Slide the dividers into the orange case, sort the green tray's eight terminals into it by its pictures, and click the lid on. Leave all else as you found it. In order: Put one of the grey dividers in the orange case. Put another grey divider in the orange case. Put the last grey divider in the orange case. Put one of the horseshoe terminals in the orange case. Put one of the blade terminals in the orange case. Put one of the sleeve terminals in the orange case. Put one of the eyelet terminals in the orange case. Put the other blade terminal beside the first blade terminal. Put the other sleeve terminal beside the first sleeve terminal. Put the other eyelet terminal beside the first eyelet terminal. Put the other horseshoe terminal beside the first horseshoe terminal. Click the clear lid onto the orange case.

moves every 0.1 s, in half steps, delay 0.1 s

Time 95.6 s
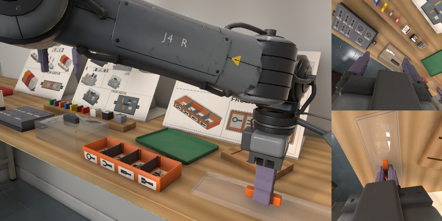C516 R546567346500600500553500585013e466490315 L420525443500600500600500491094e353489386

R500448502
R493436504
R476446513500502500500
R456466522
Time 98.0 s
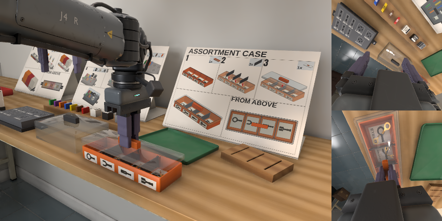C516 R481557380500600500560500580013e450487297 L420525443500600500600500491094e353489386

R500516498
R500516500
R500516502
R500516500
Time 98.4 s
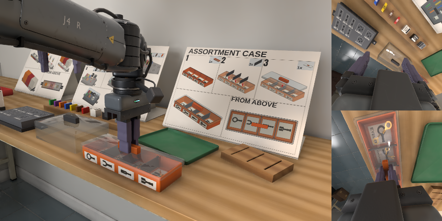C516 R481561379500600500559500581013e451487297 L420525443500600500600500491094e352489386

R500518500
R500524500
hold
hold
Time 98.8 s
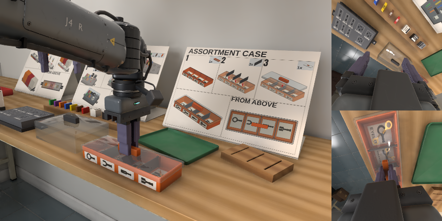C516 R481561379500600500559500581013e452487297 L420525443500600500600500491094e352489386

R500514500
R500506500
R500496500
R500488500
hold
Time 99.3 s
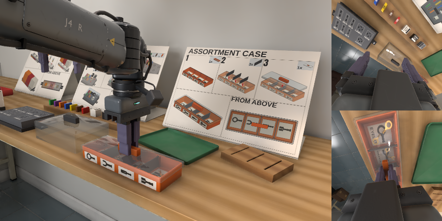C516 R481561379500600500559500581013e452487297 L420525443500600500600500491094e353489386

R502494500
hold
hold
hold
R500502500
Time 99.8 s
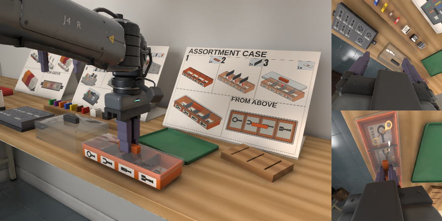C516 R481560379500600500559500581013e451487297 L420525443500600500600500491094e353489386

R500506502
R500506502
R500506500500500500517
hold
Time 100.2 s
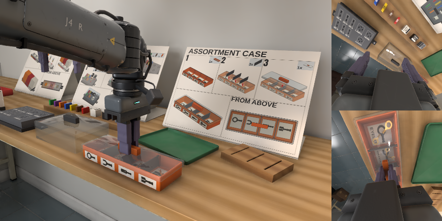C516 R481561380500600500559500581013e452487297 L420525443500600500600500491094e353489386

hold
hold
hold
hold
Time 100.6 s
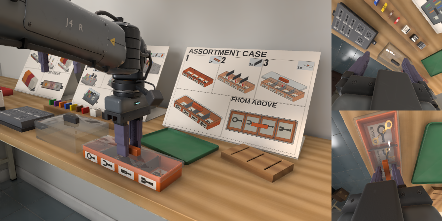C516 R481561379500600500559500581030e452487297 L420525443500600500600500491094e353489386

R500498500500500500506
R500486500
R498468500500500500519
R495440495
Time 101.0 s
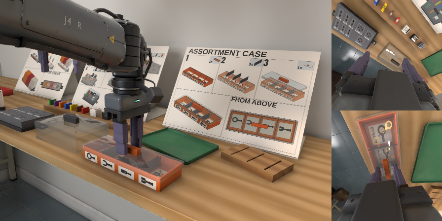C516 R481559379500600500559500581043e451487297 L420525443500600500600500491094e353489386

R493416488500500500524
R485410476e451486482
R479416468500500500511e457484473
R480438471e468486478
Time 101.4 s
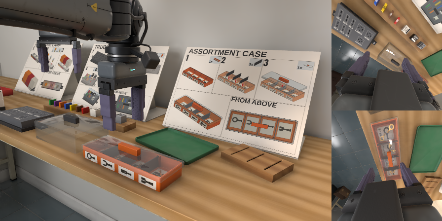C516 R478541376500600501559500581080e442485295 L420525443500600500600500491094e353489386

R488462481e478490489
R494482492e491496496
Re498500500
hold
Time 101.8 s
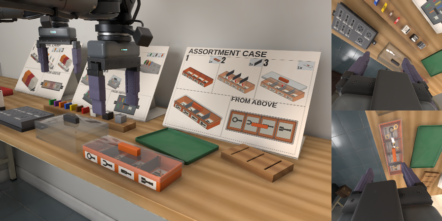C516 R476534372500600501559500581080e437483291 L420525443500600500600500491094e353489386

hold
R500500500
hold
hold
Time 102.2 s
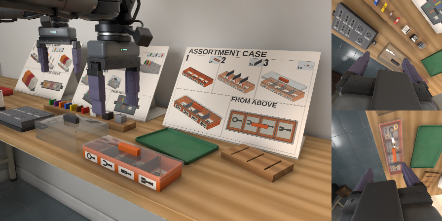C516 R476534372500600500559500581080e437483291 L420525443500600500600500491094e353489386

hold
hold
hold
hold
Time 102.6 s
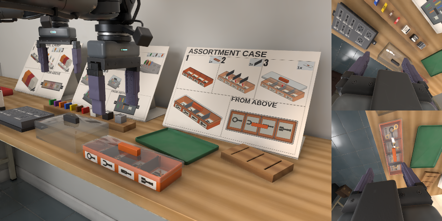C516 R476534372500600500559500581080e437483291 L420525443500600500600500491094e353489386

done
